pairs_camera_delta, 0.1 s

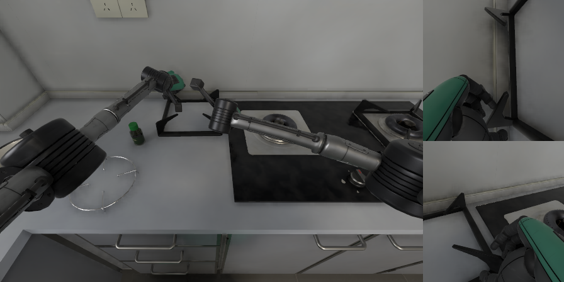R 20 -66 613, -35 30 89, 69 -56 46, 22, tips 15 21 124, 15 73 126, 6 43 74, -10 40 66, -22 39 59. L -169 -194 745, -44 17 88, -69 56 -46, 22, tips 15 -21 124, 15 -72 126, 7 -44 74, -10 -40 66, -21 -40 60. Base. Head 0 35. Camera 433, 0 -70 -71

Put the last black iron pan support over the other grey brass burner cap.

R: position x=+0 y=+0 z=+0 grip=-1 thumb thumb_x=+0 thumb_y=+1 thumb_z=+1 index index_x=+0 index_y=-2 index_z=+0 middle middle_x=-1 middle_y=+0 middle_z=+0 ring ring_x=+0 ring_y=+0 ring_z=+0 little little_x=+0 little_y=+0 little_z=+0 | L: position x=-1 y=+1 z=+0 grip=-1 thumb thumb_x=+0 thumb_y=-1 thumb_z=+0 index index_x=-1 index_y=+1 index_z=+0 middle middle_x=+0 middle_y=+0 middle_z=+0 ring ring_x=+0 ring_y=+0 ring_z=+0 little little_x=+0 little_y=+0 little_z=+0 | base forward=+0 left=+0 turn_left=+0.0 | head pan=+0.0 tilt=-0.1
